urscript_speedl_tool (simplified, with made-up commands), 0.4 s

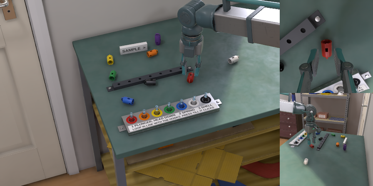R 123 1014 1229, 0 100 0, 97 0 -26, 29. Base. Camera 1059, -3 67 74, 100 5 0

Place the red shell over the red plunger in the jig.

speedl(in_tool([-0.001, 0.002, 0.053, 0.02, 0.01, -0.03]), a=5)
rq_move(178)
set_base([0.000, 0.000, 0.000])
